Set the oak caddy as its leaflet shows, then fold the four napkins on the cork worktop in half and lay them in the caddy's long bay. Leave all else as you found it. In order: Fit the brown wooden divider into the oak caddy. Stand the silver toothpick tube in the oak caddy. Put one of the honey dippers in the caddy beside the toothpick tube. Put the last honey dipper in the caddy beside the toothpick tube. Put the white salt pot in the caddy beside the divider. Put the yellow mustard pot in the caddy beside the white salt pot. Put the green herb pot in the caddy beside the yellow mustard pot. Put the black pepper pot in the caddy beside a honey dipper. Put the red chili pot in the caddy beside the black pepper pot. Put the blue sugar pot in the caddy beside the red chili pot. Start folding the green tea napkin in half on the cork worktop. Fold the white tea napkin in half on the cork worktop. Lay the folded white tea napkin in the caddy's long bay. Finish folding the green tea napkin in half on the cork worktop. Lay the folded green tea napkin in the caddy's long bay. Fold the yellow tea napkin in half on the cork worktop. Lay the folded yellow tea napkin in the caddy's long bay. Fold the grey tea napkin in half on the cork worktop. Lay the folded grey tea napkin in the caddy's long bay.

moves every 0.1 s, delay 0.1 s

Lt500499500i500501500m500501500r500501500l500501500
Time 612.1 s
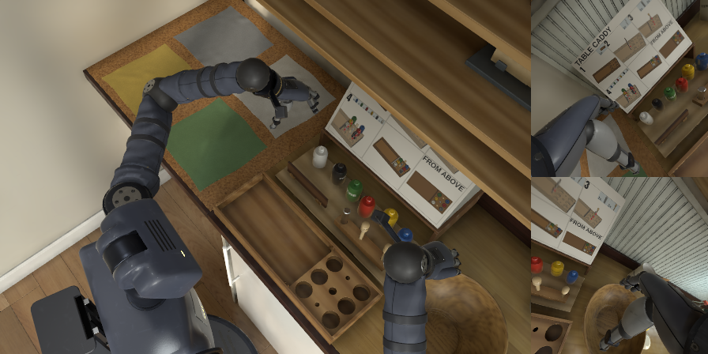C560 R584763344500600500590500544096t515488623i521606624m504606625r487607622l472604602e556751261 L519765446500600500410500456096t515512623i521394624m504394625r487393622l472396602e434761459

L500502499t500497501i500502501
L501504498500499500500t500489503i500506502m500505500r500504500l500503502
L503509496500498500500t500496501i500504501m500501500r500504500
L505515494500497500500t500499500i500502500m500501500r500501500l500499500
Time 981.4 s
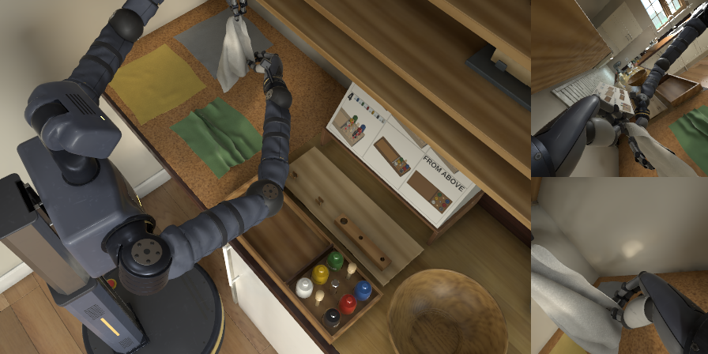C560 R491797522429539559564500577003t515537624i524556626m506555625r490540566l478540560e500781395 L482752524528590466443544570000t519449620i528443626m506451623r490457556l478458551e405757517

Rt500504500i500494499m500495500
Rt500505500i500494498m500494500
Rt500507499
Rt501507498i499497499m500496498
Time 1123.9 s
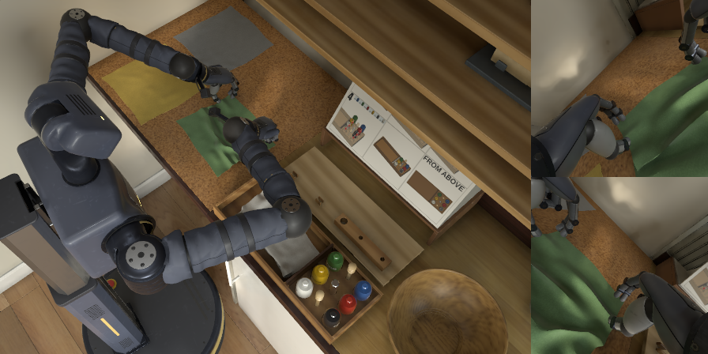C560 R498825467503600502564496577033t515523625i524571626m507571625r490540566l479539559e515763374 L469825510504600502413505450030t515476624i524431625m506430625r490459566l479460559e370762522

R502508502 L500506499
R501505501 L500504500
R500504500 L500503500
R500503499 L499503500
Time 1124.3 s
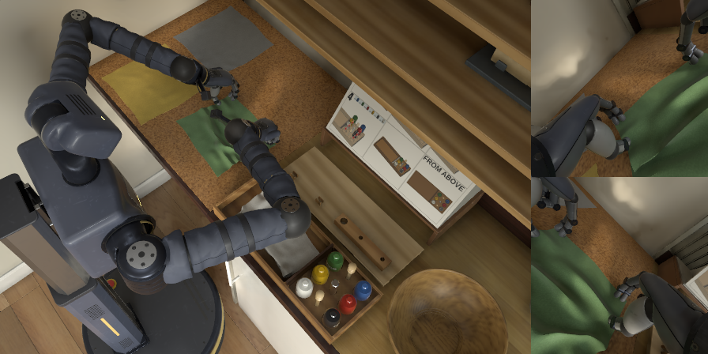C560 R498827468503600503564496577033t515523625i524571626m507571625r490540566l479539559e515764375 L469827510504600503414505450030t515476624i524431625m506430625r490459566l479460559e370763522

R500503499 L500503499
R500503500 L500503500
R500504500 L500503500
hold
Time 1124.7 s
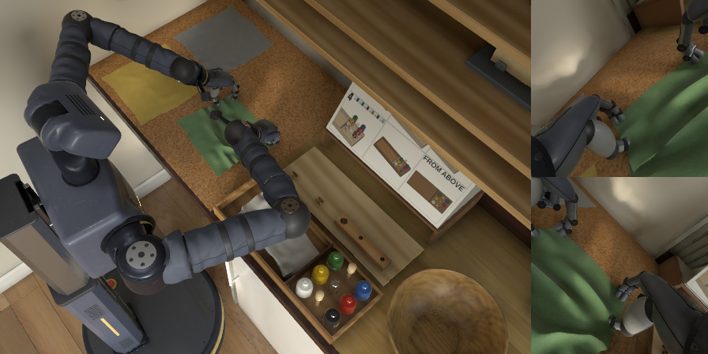C560 R498828467503600503564496577033t514523624i524571626m507571625r490540566l479539559e515765375 L469828510504600503414505450030t515476624i524431625m506430625r490459566l479460559e370763522

R501504500t501499500 L500503500t500501501
hold
Rt501498500
hold
Rt501499500i500499500 Lt501500500
Rt501504499i500497499m500497499 Lt501495499i499502500m500502500
Rt500502501i500498500m500498500 Lt501491498i499504499m500504499r500500497l500500498
R501504500t501505499i500497499m500497499 Lt501489498i499505499m500505499
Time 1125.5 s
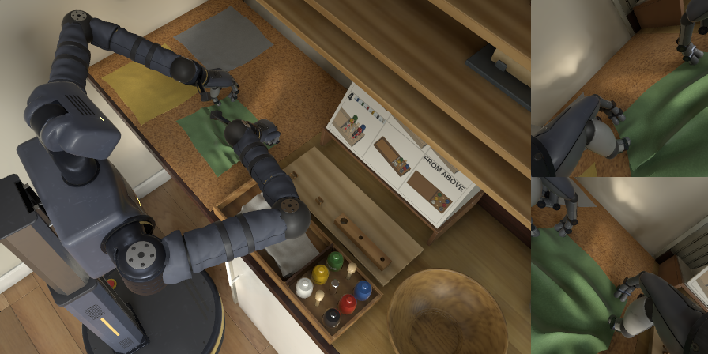C560 R498828467503600502564496577031t515523624i524569625m506570625r490540566l479539559e515765375 L469828510504600502414505450028t515474624i523432625m506431625r490460566l479460559e370763522

Rt502512498i499494499m500495499r500500497l500501498 Lt500501500i500499500m500500501r500500501l500501501
Rt501500500i500501500m500501500r500500501l500500501 Lt500505501m500498501r500500502l500500502
Rt501498501i500500501m500500501r500500501l500500501 Lt500505501i501497501m500499501r500500502
Rt501504500m500500501r500500501l500500501 Lt500498500i500502500m500503499
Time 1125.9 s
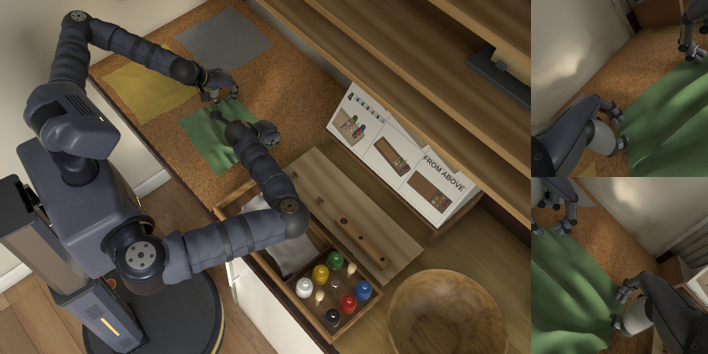C560 R498828467503600502564496577025t515526624i523565624m506566624r490540564l479539558e515765375 L469828510504600503414505450022t515470623i523433625m506433625r490460565l478461559e370763522

Rt500502500m500499500r500500501 Lt501491498i500505499m500506498r500500498l501500498
Rt501507499i500497499m500497499r500500499 Lt501486496i499508498m500507497r500500497
Rt500503500i500498500m500498500r500500501 Lt501489498i500505499m500505499r500500497l501500497
Rt501504500i500498500m500499500r500500499 Lt501488496i499506498m499506498r500500497
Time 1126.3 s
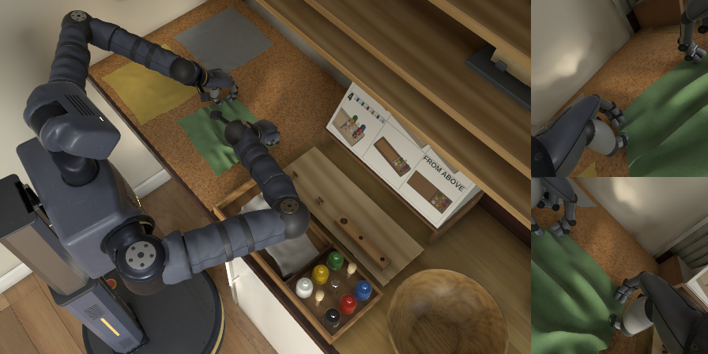C560 R498828467503600502564496577026t515525624i523566625m506566625r490540566l478539559e515765375 L468829510504600502414505450011t516464622i523437624m506438623r490460564l479461558e370763522

Rt501511498i500496499m500496499r500500498l501500498 L501501501t501491497i499506499m499505499r500500497l501500498
R502504501t501502500i500499500m500499500r499500500l501500500 L501501501t501491497i499506499m500505499r500500497l500500498
R503504502t501509498i500497499m500497499r500500499l500500499 L502501501i500505499m500504499r500500497l500500498
R503504503501500500500t501500500i500499501m500499501r500500502l500500501 L503501502t501491497i500506498m500505498l500500498
